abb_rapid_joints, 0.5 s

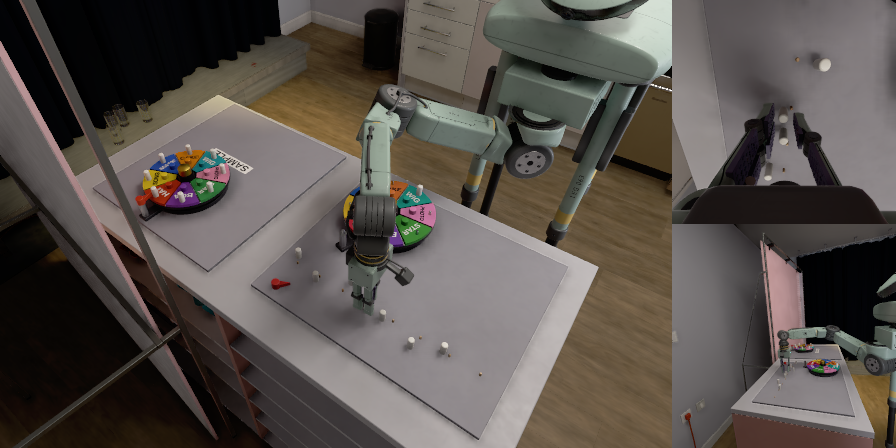R joints 57 109 -88 89 109 -92 118, 763 -97 54, 0 0 -100, -100 -8 0, 24. Torso joints 600. Base. Camera 1236 188 855, -55 -42 -72, -60 80 -1
MoveAbsJ [56.6,109.1,-88.4,88.9,108.9,-91.9,118.2], vmax, fine, tool0;
g_MoveTo 24.1;
Set_torso [600.0];
Set_base [0.0,0.0,0.0];

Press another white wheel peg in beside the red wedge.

MoveAbsJ [56.6,107.5,-89.5,90.1,107.3,-90.5,118.9], vmax, fine, tool0;
Set_base [0.0,-0.1,0.0];
